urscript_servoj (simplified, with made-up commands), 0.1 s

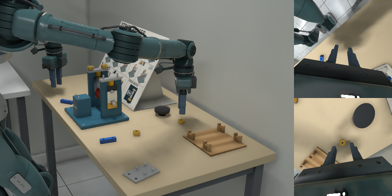R joints 76 35 -90 61 -97 78 -124, 576 -277 58, 0 -1 -100, 49 87 0, 42. L joints 81 59 -114 136 -117 72 -148, 274 207 49, 0 0 -100, 77 64 0, 30. Torso joints 436. Base. Camera -144 -1340 576, 45 82 -35, 88 -48 1
right: servoj([1.3311, 0.6097, -1.5633, 1.0662, -1.6846, 1.3669, -2.1618])
right: rq_move(157)
left: servoj([1.4218, 1.0292, -1.9943, 2.3799, -2.0358, 1.2591, -2.5819])
left: rq_move(186)
set_torso([0.436])
set_base([0.000, 0.000, 0.0000])

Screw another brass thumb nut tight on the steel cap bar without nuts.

right: servoj([1.3324, 0.6137, -1.5634, 1.0744, -1.6852, 1.3682, -2.1575])
left: servoj([1.4218, 1.0313, -1.9947, 2.3834, -2.0371, 1.2598, -2.5804])
set_base([0.002, 0.000, -0.0001])
